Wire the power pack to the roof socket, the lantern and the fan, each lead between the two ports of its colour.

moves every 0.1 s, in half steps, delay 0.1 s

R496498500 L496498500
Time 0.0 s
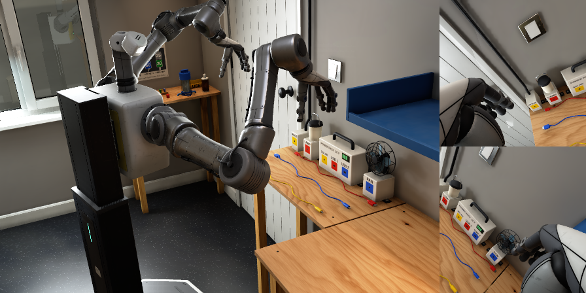C521 R561604575500600500579500561104t509490633i525612635m507613635r489613631e505618514 L509595689500600500421500439104t509510633i525388635m506387635r489387631e441555746

hold
Re498498500 L496500500e504498500
Re496498498 Le506494502
R496500502e494496498 Le508490502
Re492496498 Le508488504
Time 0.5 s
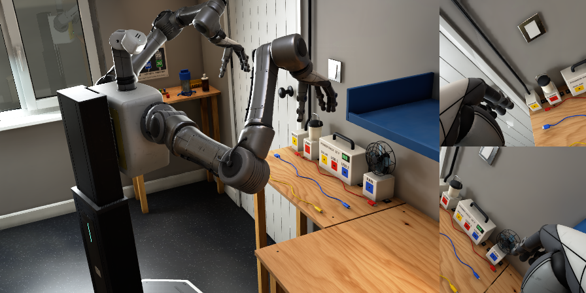C521 R561604575500600500579500561104t509490633i525612635m507613635r489613631e505618513 L509595689500600500421500439104t509510633i525388635m506387635r489387631e442553747

Re492494496 Le510484504
Re490492496 Le510482504
Re488492496 Le510480504
Re488490498 Le512480504
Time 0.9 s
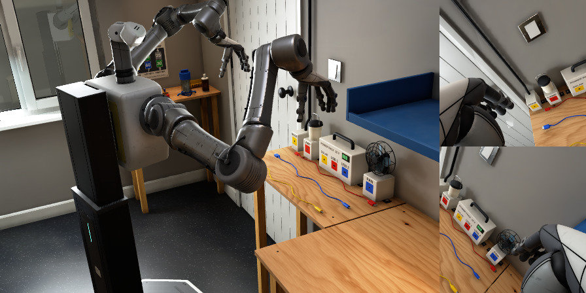C521 R561604575500600500579500561104t509490633i525612635m507613635r489613631e503616512 L509596689500600500421500439104t509510633i525388635m506387635r489387631e443549748

Re486490497 Le512480504
Re486490497 Le512480504
Re486490497 Le512480504
Re486488497 Le512480504
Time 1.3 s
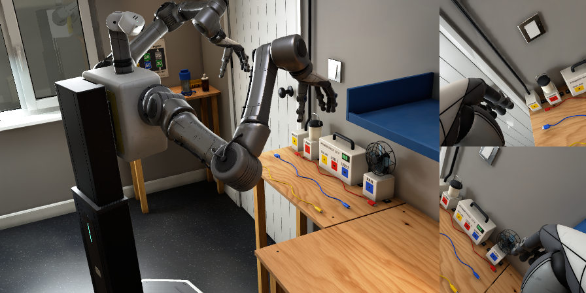C521 R561604575500600500579500561104t509490633i525612635m507613635r489613631e500614512 L509595689500600500421500439104t509510633i525388635m506387635r489387631e445544749

Re486488497 Le512480504
R496496500e488488500 Le510482502
Re490490500 Le510486502
Re492492500 L498498502e508490500
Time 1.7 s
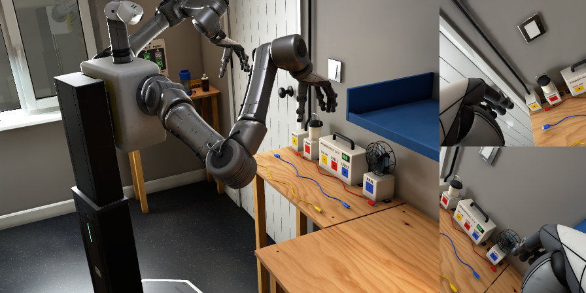C521 R561604575500600500579500561104t509490633i525612635m507613635r489613631e497611511 L509596689500600500421500439104t509510633i525388635m506387635r489387631e447540750

Le506492500
L496496500
hold
hold
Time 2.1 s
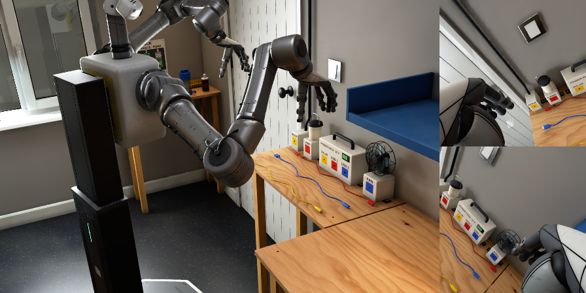C521 R561604575500600500579500561104t509490633i525612635m507613635r489613631e496611511 L509595689500600500421500439104t509510633i525388635m506387635r489387631e447539750

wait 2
Li498500500m499510500r500504501
Li495500500m499537491r499525499
Li493500500m499558467r499561478
Li494500500m501548451r501561450
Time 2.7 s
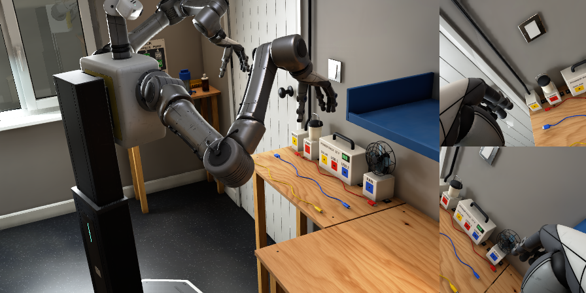C521 R561604575500600500579500561104t509490633i525612635m507613635r489613631e496611511 L509595689500600500421500439092t509510633i521388635m506416630r488407631e447539750

Li498500500m501524462r502535446
Li498500500m501506484r502508466
Li499500500m500502493
Lm500500495r500500496
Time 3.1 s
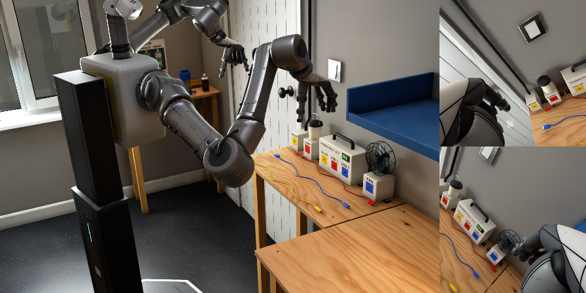C521 R561604575500600500579500561104t509490633i525612635m507613635r489613631e496611511 L509595689500600500421500439074t509510633i517388634m506453586r489457574e447539750

Lm500500496
Ri498500500m499490500r500496501
Ri495500500m498463491r499475498
Ri493500500m499442467r499439478
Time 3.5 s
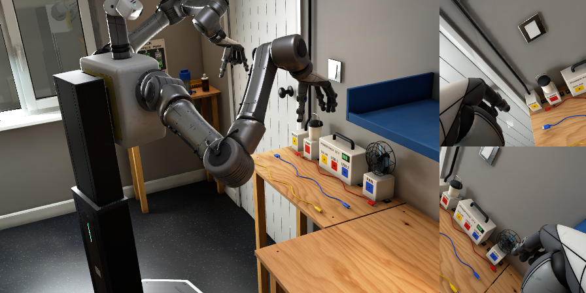C521 R561604575500600500579500561103t509490633i524612635m506605635r489610632e496611511 L509595689500600500421500439073t509510633i516388634m506453581r489457572e447539750

Ri494500499m501452451r501439450
Rm501476462r502465446
Rm501494484r502492466
Rm501499497r500501489
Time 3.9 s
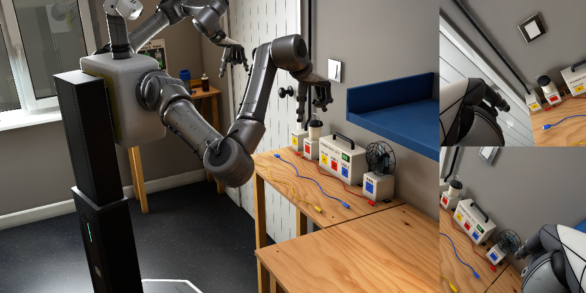C521 R561604575500600500579500561072t509490633i517608636m506548586r489543578e496611511 L509595689500600500421500439073t509510633i516388634m506453581r489457572e447539750

Rm500500494r500500496
L496500500
L494504494494500502500
L489516482484502505500
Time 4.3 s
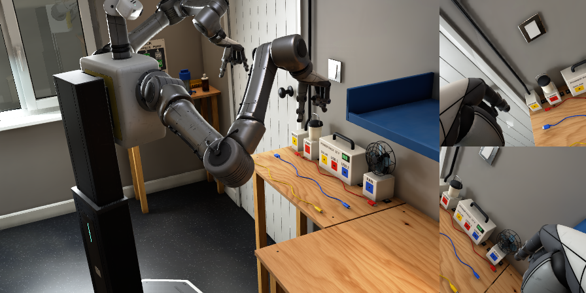C521 R561604575500600500579500561072t509490633i517608636m506547580r489543571e496611511 L509596689499600500421499439073t509510633i516388634m506453581r489457572e447539750

L481528467470502511500e503532518
L474536451453500516500e499544528
L467536433437498520500e499560532
L459526416421494525500e494578540
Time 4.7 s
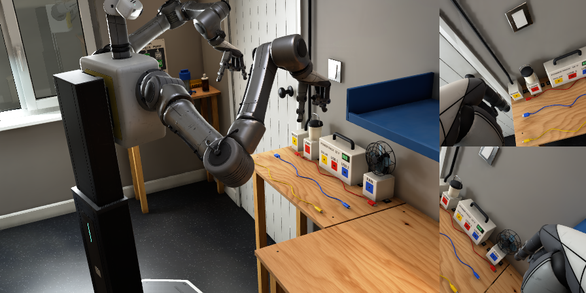C521 R561604575500600500579500561072t509490633i517608636m506547580r489543571e496611511 L504602679490596474422476443073t509510633i516388634m506453581r489457572e447548755

L460506406405486530500e488592546
L465476409393478536500e482610547
L481442423384468542500e474624549
L506414452376456549500e464630545
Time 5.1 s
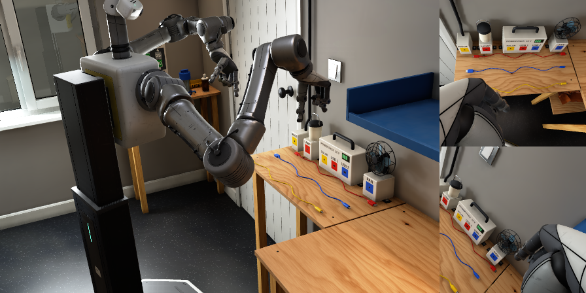C521 R561604575500600500579500561072t509490633i517608636m506547580r489543571e496611511 L497599657480553417439427469073t509510633i516388634m506453581r489457571e444569765

L538394495370446557500e454640540
L574394551367436563500e443648534
L604418612369428569500e433648525
L622464669373422577500e423644517
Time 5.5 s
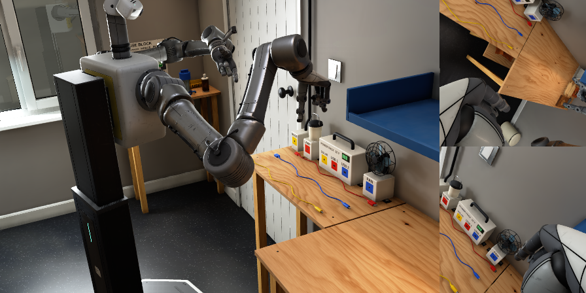C521 R561604575500600500579500561072t509490633i517608636m506547580r489543571e496611511 L509574659517463409477408533073t509510633i516388634m506453581r489457571e433596772

L626528713379420583500e416638509
L609596736385422588500e410632499
L579662739392422590500
L540710722402426590500
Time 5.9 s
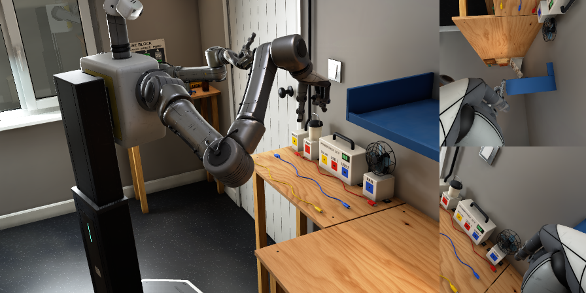C521 R561604575500600500579500561072t509490633i517608636m506547580r489543571e496611511 L537584707583447484487453587073t509510633i516388634m506453581r489457571e414621773

L497740690413432587500e409594479
L460748653423438583500e415582473
L432738609435448578500e423566473
L417710575445456568500e435550477
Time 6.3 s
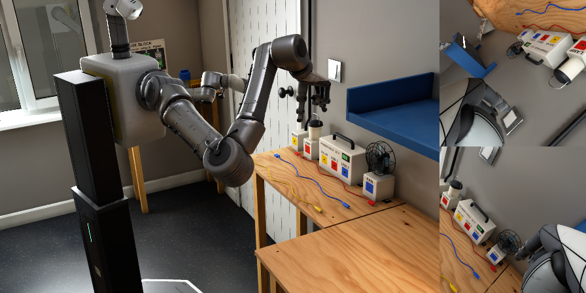C521 R561604575500600500579500561072t509490633i517608636m506547580r489543571e496611511 L536636746590513541460493591073t509510633i516388634m506453581r489457571e395638769

L414676547456464556500e447540480
L425632527466472545500e459528484
L443588514477482531500e474516489
L468546505487490518500e488506496
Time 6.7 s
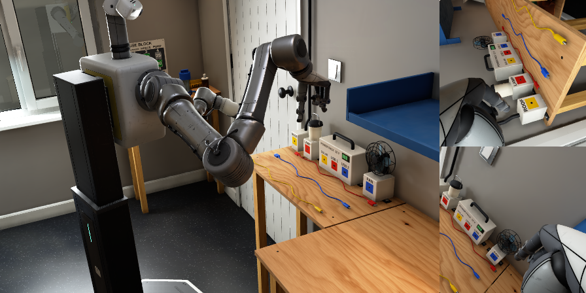C521 R561604575500600500579500561072t509490633i517608636m506547580r489543571e496611511 L519672756567556548441500581073t509510633i516388634m506453581r489457571e386644766

L486516501e498502498
Le504500500
hold
hold
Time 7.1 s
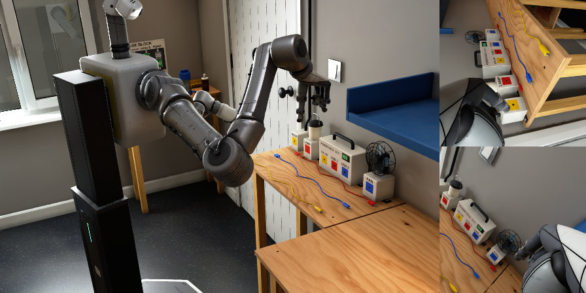C521 R561604575500600500579500561072t509490633i517608636m506547580r489543571e496611511 L516676756562562548439500579073t509510633i516388634m506453581r489457571e385645765

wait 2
L496496500
hold
L496498502
L496498502
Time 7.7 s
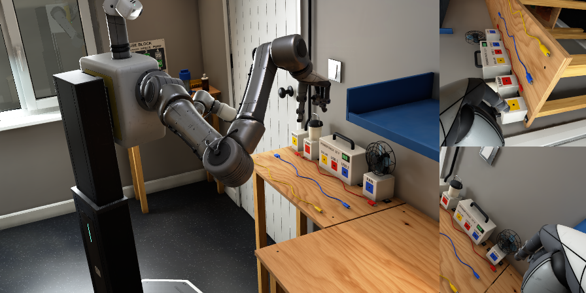C521 R561604575500600500579500561072t509490633i517608636m506547580r489543571e496611511 L516676756562562548439500579073t509510633i516388634m506453581r489457571e385645766

hold
hold
B501499494
B502497479
B504495461
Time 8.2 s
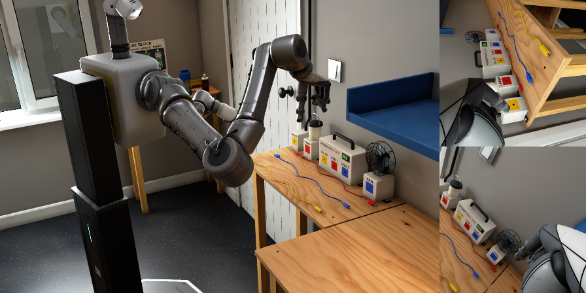C521 R561604573500600500580500560072t509490633i517608636m506547580r489543571e493611509 L518676755563561547440500580073t509510633i516388634m506453581r489457571e389644766

B505492447
B506491439
B506491437
B505492443
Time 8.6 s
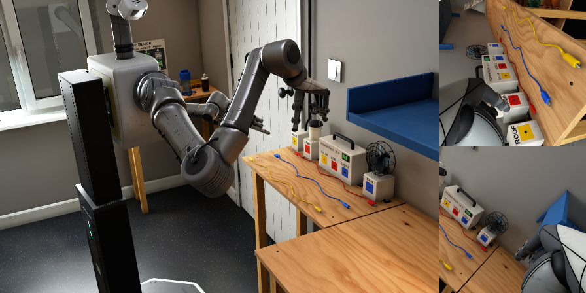C521 R553604547500600500589500546072t509490633i517608636m506547580r489543571e475611494 L540676733570562537454500589073t509510633i516388634m506453581r489457571e416644765

B504493456
B503496473
hold
hold
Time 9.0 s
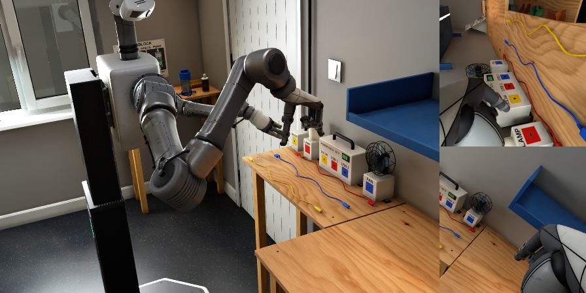C521 R546604529500600501593500536072t509490633i517608636m506547580r489543571e465611487 L554676715573562529464500593073t509510633i516388634m506453581r489457571e430644762

hold
hold
hold
hold
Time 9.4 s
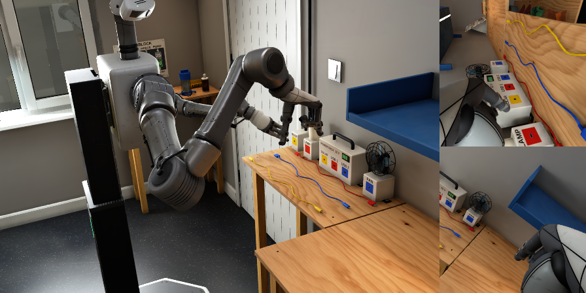C521 R546604530500600500593500536072t509490633i517608636m506547580r489543571e465611487 L553676716573562529464500593073t509510633i516388634m506453581r489457571e430645762

hold
R497496503
hold
hold
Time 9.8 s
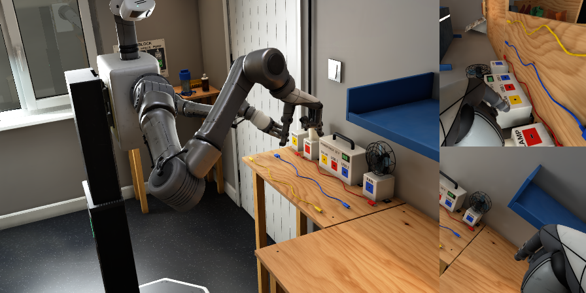C521 R546604529500600500593500536072t509490633i517608636m506547580r489543571e465611487 L553676716573562529464500593073t509510633i516388634m506453581r489457571e430644762

E505502
E527512
E558526
E588539
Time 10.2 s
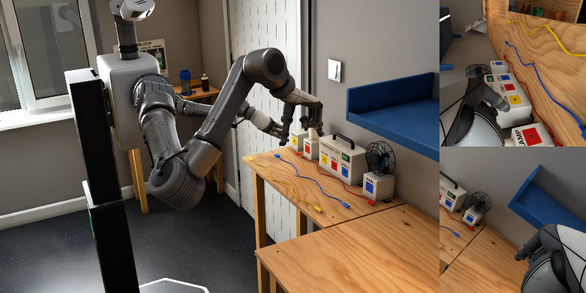C521 R546604529500600500593500536072t509490633i517608636m506547580r489543571e465611487 L553676716573562529464500593073t509510633i516388634m506453581r489457571e430644762

E603545
E597542
E570531
hold
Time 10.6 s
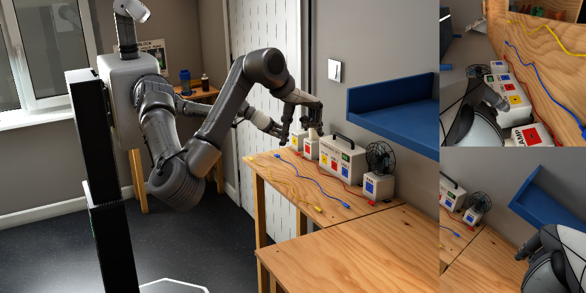C521 R546604529500600500593500536072t509490633i517608636m506547580r489543571e465611487 L553676716573562529464500593073t509510633i516388634m506453581r489457571e430644762

hold
hold
hold
hold
hold
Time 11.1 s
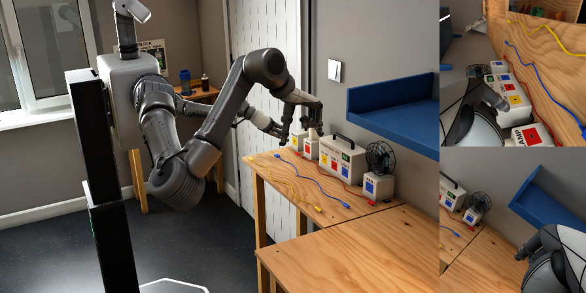C521 R546604529500600500593500536072t509490633i517608636m506547580r489543571e465611487 L553676716573562529464500593073t509510633i516388634m506453581r489457571e430644762

R497500503t501502500i500503499 Lt500498501
R500512508498498499500t501506501i500499500 L499500502t501494501i500504501
R503528516498496499500t501508501i499496500 L503500503t502491501i500507501
R512546529495488496500t502510500i500494499 L507502504t502490500i500509500
R519560540489480494500t502510500i500496498 L509504505i500509500
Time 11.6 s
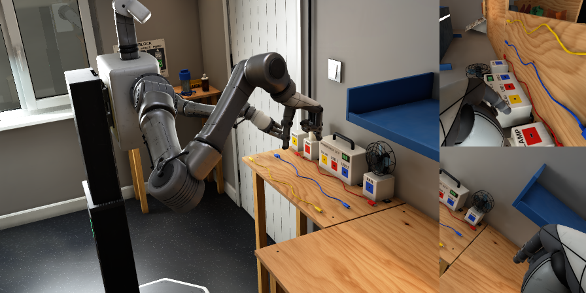C521 R547610533500600498592500540059t510499634i516601637m506547580r489543571e465613487 L554676716573561529464500593060t510501635i516396635m506453581r489457571e431644762

R527568546486472491500t502510498i500497498 L509506505i500509500
R532570550485468489500t502510495i500496499 L509506505t501498499i500510497
R534568553485468489500t503510492i500493496 L509506505t501494499i500511493
R536564553485468487500t503509490i500490492 L509504505t502491496i500510490
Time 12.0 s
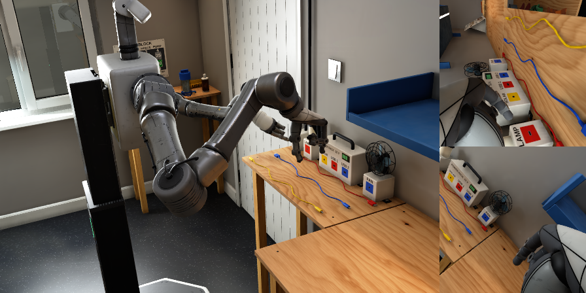C521 R555625542508599488581501559041t513514629i516593634m506547580r489543571e468616489 L557678717573562529464500593047t511495634i517411632m506453581r489457571e433644761

R536562551488468486500t502509493i500490490 L509504505t502490492i500509491
R538560552488468486500t502509497i500491493 L509506505t502491490i500509495
R539558550488468484500i500491496 L507506504t502491493i501509499
R539556550488468484500i501491499 L507506504t502490496i501504500
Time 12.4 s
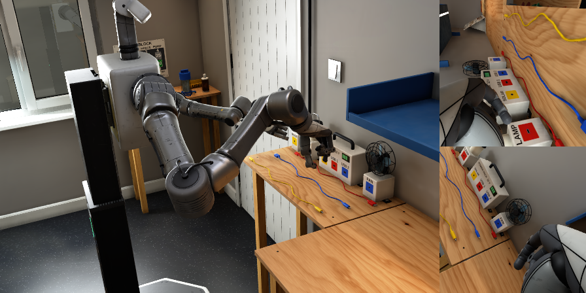C521 R564638553521596481565501576023t515524622i517580624m506547580r489543571e474619492 L559679718573562529464500593028t514482623i517423623m506453581r489457571e434644761

R539556550491466482500i501494500 L507506504t501492499i500504500
R539556548491466482500t500502500i500496500e529538528 L509506505t501494500i500502500
R541556549491468482500t499496501i501496499 L509506505t500502501i500501500
R543554549493468481500t500511497i502485494m500500498r500501498 L507506504t500495498i502510497m500500498r500500499
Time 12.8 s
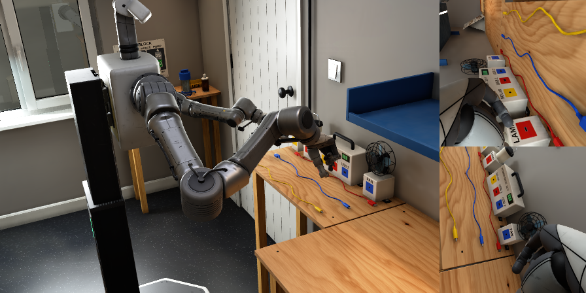C521 R574651563536591481545501589019t515525623i518573624m506547580r489543571e480625497 L562681719573561529464500593019t515475623i517426624m506453580r489457571e436644760

R541552549495468482500t501503500i499500500m500500501r500500501 L506508506t500498499i500501500m500499500r501500500
R541552549496468480500i499505502r500500501 L509508505t500493499i500504499m500500499r500500499
R544552547496468480500 L509508505t500500501i499496501m500500501r500500501
R546552548496466480500 L509508505
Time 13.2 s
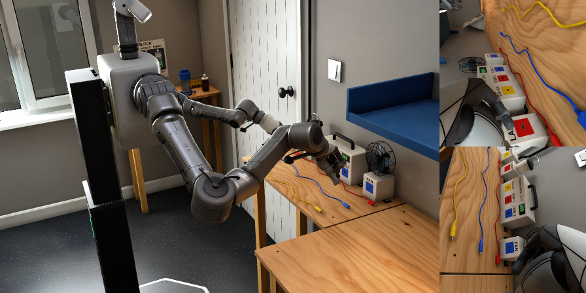C521 R584662574551585488523500597015t516529622i517573624m506547580r489543572e486632503 L564683720573562529464500593013t516470622i518430623m507453579r489457571e438644760

R548552549498466480500 L509508505
R548552549500468479500 L509510505
R548550549500468479500e538524539 L509510505
R550550549500468479500 L511510506
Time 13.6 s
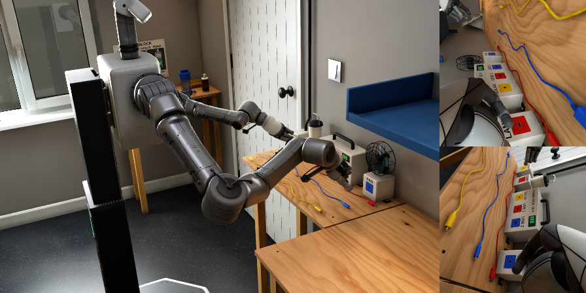C521 R595674584564577501499500600016t516528623i517574624m506547581r489544572e493636510 L567686721573562529464500593016t516472622i518427623m507453580r489457572e440644759

R552552548502468480500 L513512506
R556552549504468480500 L513512506
R560552550503468482500e559516567 L513516506
R562548549503470482500 L515518507
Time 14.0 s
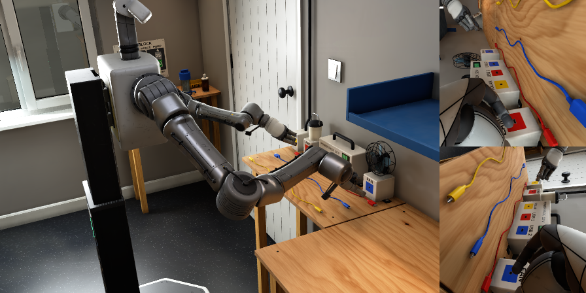C521 R608686595572567518476500597016t516528623i517574624m506547581r489544572e504639521 L570689722573562529464500593016t516472622i518427623m507453580r489457572e443643757

R557542545504478487500 L517518507
R549532538502486492500 L516516509
R537520528501492496500 L510514507
R526510519 L507512504
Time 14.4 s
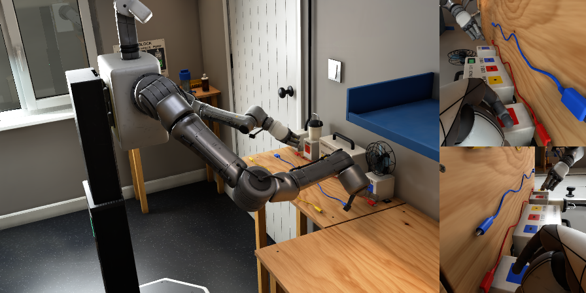C521 R619693604573562529464500593016t516528623i517574624m506547581r489544572e513642536 L574693724573562529464500593016t516472622i518427623m507453580r489457572e446643756

R512502510 L504506501
hold
hold
hold
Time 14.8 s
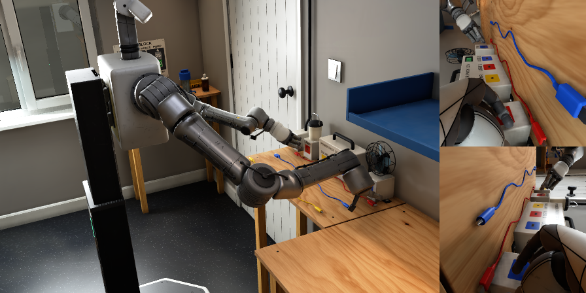C521 R621694605573562529464500593016t516528623i517574624m506547581r489544572e515642538 L574694724573561529464500593016t516472622i518427623m507453580r489457572e447643755

hold
hold
R496494499
hold
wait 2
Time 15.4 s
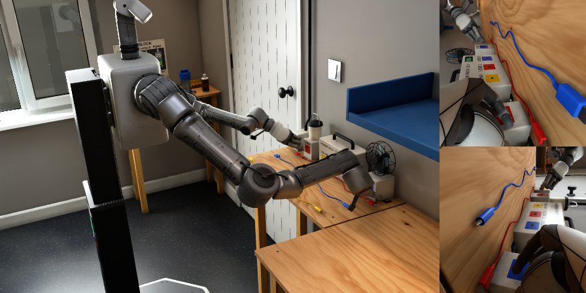C521 R620694605573562529464500593016t516528623i517574624m506547581r489544572e515642538 L574694724573561529464500593016t516472622i518427623m507453580r489457572e447643755

R504510501500502500500 L501510503
R508524502499504497500 L505524504500502500500
R508532502 L508530502
R504530501500502500500 L504528501
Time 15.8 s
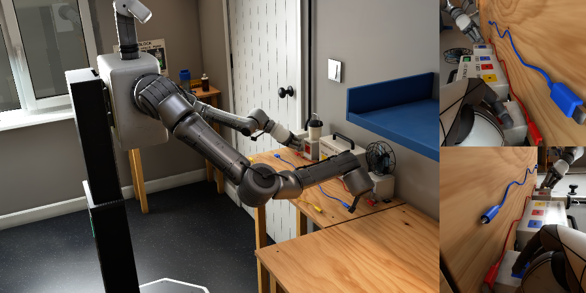C521 R622697605574561527465500594016t516528623i517574624m506547581r489544572e515644541 L576697724574561528464500593016t516472622i518427623m507453580r489457572e449643754

R499520502 L500522500
R496512501 L496512501
R489504496 L487504496
R481502494498498499500 L480502492500502500500
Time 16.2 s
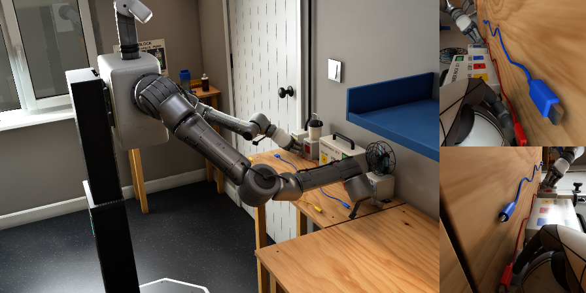C521 R622702605574561527466500594016t516528623i517574624m506547581r489544572e515645543 L576702725574561528464500593016t516472622i518427623m507453580r489457572e449644753

R475500492498490499500i500499500 L474500490500508500500
R474500490500484500500 L472500489500516500500
R474500490500480500500t500500499i500499499 L472502489500520500500
R474500490500476500500i500499499 L471502491499520502500
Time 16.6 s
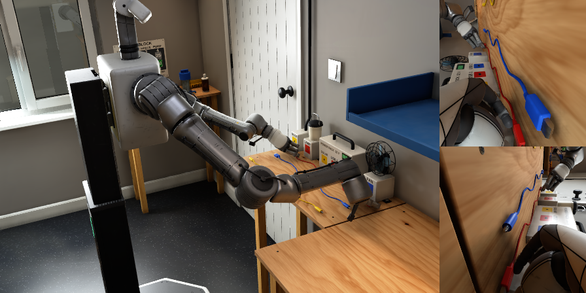C521 R618702604572561533459500591017t516528623i517574624m506547581r489544572e514645540 L571702722576561522472500596016t516472623i517427623m507453580r489457572e448639758

R471500491500478500500 L469500490499518502500i500500501
R475498492499482502500i500499500 L471498493500516500500t500499500
R483488495 L481488494t500499499
R494480498 L492480498
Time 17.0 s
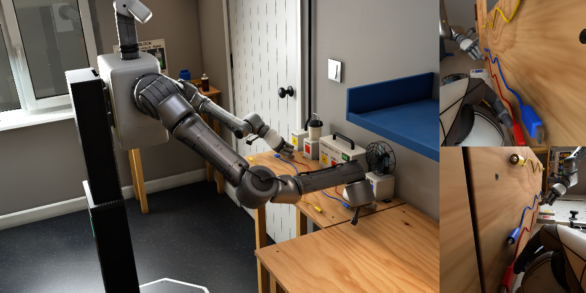C521 R613702602566562542446500584017t516528622i517574623m506547581r489544572e514644539 L566702720578561513483500599016t516472623i517426624m507453580r489457572e449630764

R500476500500502500500 L499476497499496502500
R499476502500508500500e498492487 L499478496499490502500i500500499
R496482501500518500500e486498477 L498484493500482500500
R495486503500526500500 L497486495500472500500t500500501e453606443
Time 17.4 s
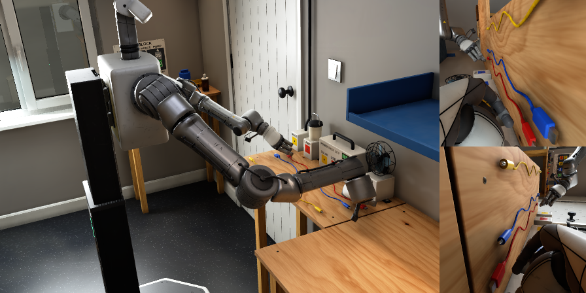C521 R613698602568562540450500586016t516528622i517573624m506547581r489544572e512643535 L566698719577562517479500598015t516471622i518426624m507453580r489457572e445636762

R495490503500530500500 L496490499500464500500e453616422
R495492503500532500500 L497492501501460498500
R495494503500532500500 L500494500501460498500
R496494505501532498500 L499496497501460498500
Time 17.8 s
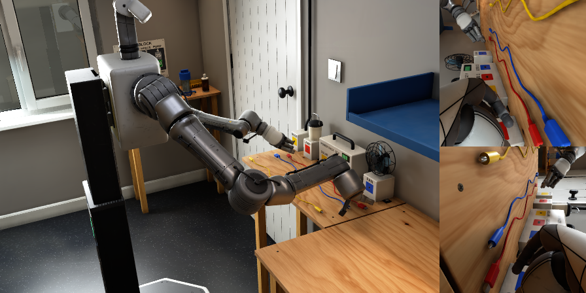C521 R613696602574563523470500595016t516528622i517573624m506547581r489544572e507644530 L566696720570563535455500589016t516472623i518426623m507453580r489457572e437658746

R494496506501532498500 L499496497500460500500
R493494508501532498500 L497496497500460500500
R494494506501532498500 L499496497501460498500
R496496505500532500500 L497498497501460498500
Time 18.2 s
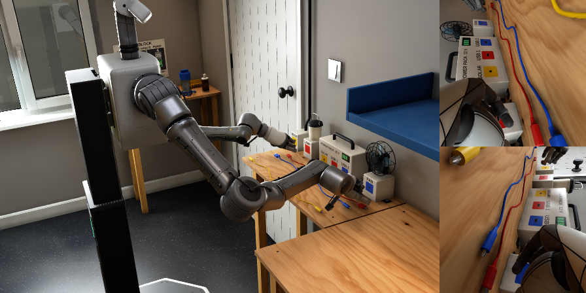C521 R612695602578563506493500600016t516528622i517573624m506547580r489544572e500653533 L565695720557564552432501573016t516471623i518426623m507453580r489457572e436669726

R497498503500534500500 L497498495502462501500e518520428
R497498501500534500500 L499498496502462501500e526506456
R497498503500534500500 L501496496501460498500e532498466
R497500503500534500500 L501498496501460498500e533494468
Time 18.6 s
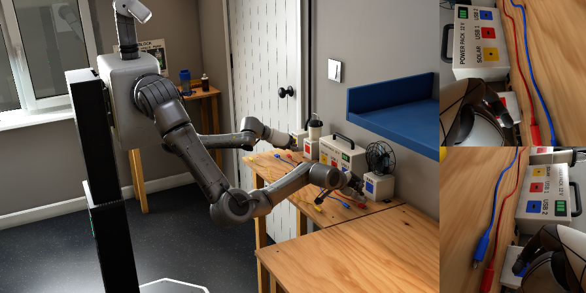C521 R612695602577563488516499599016t516528622i517573624m506547580r489544572e493665547 L565695720540564566414501551016t516471623i518426623m507453580r489457572e440672715

R495500503500534500500 L499498496500462500500e536492472
R495500503498534499500 L499496497500464500500e541488477
R497500503498534499500 L499498496500464500500e544482487
R497500503500534500500 L501496496500462500500e550474495
